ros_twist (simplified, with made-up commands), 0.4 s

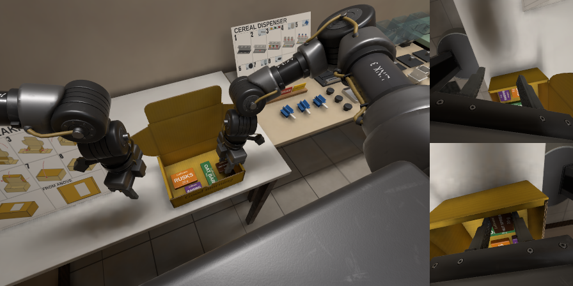R 426 -203 53, 0 17 -98, -100 1 1, 39. L 425 74 142, 0 0 -100, 88 -47 0, 60. Base. Camera 117 -30 677, 53 -23 -81, -40 -92 0

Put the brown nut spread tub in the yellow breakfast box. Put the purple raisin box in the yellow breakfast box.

right_twist: {linear: {x: 0.000, y: 0.002, z: -0.067}, angular: {x: -0.01, y: 0.00, z: 0.01}}
right_gripper: {position: 0.051}
left_twist: {linear: {x: 0.014, y: 0.080, z: 0.010}, angular: {x: 0.00, y: 0.01, z: 0.60}}
left_gripper: {position: 0.060}
cmd_vel: {linear: {x: 0.000, y: 0.000}, angular: {z: 0.000}}
